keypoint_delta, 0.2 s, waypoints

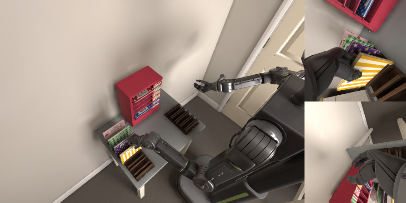R 344 844 813, -91 -14 38, -10 99 11, 29, tips 13 18 105, 20 61 106, 5 60 105, -8 33 55, -18 32 50. L -72 945 384, -26 94 -23, 67 0 -74, 10, tips 13 -26 104, 20 -49 106, 6 -49 106, -8 -33 55, -18 -33 50. Base. Camera 1076, 3 80 60, 100 -4 0

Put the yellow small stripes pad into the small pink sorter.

R500500500500496499499504500t500500499i500500500m500501500l500500500 L499501500495500508509500493t500499500i500504500m500502500r500500500l501501499 B500500500
